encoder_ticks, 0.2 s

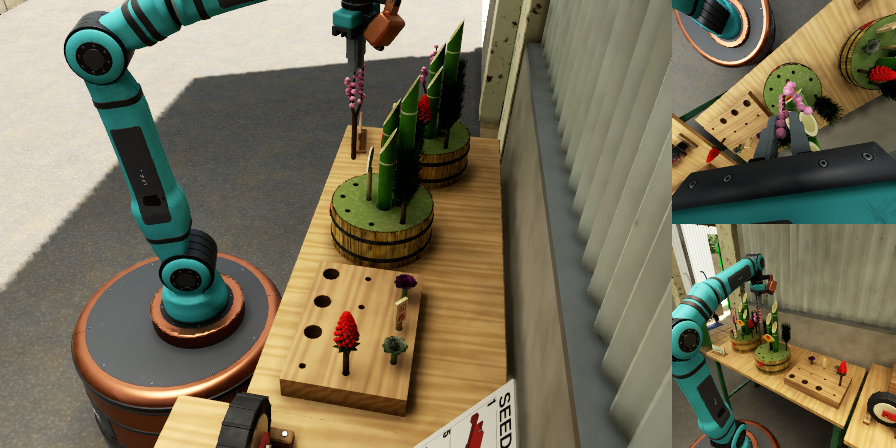R joints -8 -13 90 0 104 39, 490 59 456, 0 -1 -100, 52 86 -1, 15. Camera 525 -1152 971, -5 79 -62, 100 6 0
1956,1900,3067,2042,3226,2492,15

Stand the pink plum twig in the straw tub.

1915,1930,3063,2047,3196,2329,12
